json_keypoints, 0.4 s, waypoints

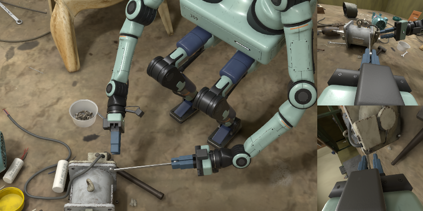R 439 -80 166, 67 62 -41, -38 -19 -90, 20. L 347 117 186, 68 -71 -19, -72 -69 1, 7. Camera 1221 717 1671, -52 -41 -75, -66 75 5
{"right": {"points": [358.6, -154.2, 215.2, 446.2, -75.8, 183.9, 430.9, -83.3, 147.7]}, "left": {"points": [266.0, 202.4, 208.6, 337.2, 107.5, 185.7, 356.9, 126.3, 185.5]}}

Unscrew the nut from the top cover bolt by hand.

{"right": {"points": [370.9, -149.7, 204.2, 460.0, -72.2, 174.7, 441.2, -74.4, 139.5]}, "left": {"points": [266.8, 203.0, 208.8, 339.0, 109.4, 186.1, 353.7, 122.9, 185.9]}}
